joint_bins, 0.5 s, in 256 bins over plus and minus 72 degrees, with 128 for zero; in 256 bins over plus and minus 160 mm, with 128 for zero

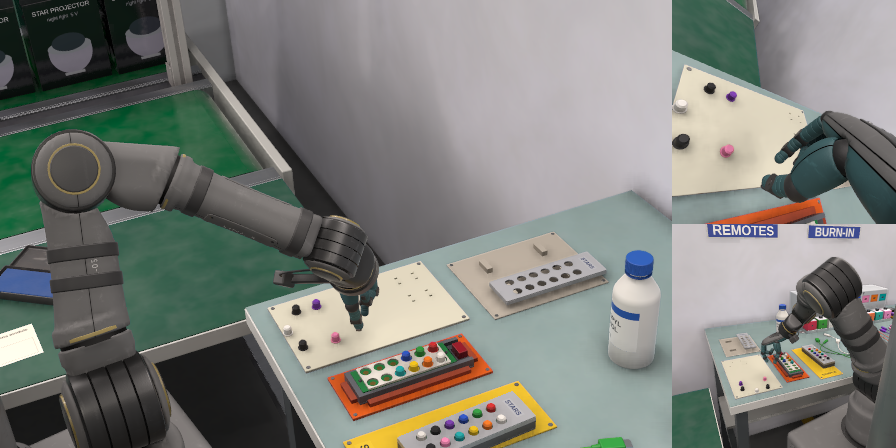R joints 97 -34 87 130 85 57 -98, 432 82 56, 1 1 -100, 77 64 1, 8, tips 13 24 105, 13 54 105, 5 37 62. Torso joints 495. Base. Camera -159 -921 965, 41 73 -55, 84 -53 -8

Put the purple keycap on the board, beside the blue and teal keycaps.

115 119 139 121 136 117 148 28 128 128 128 128 128 128 128 128 128 128 128 128 128
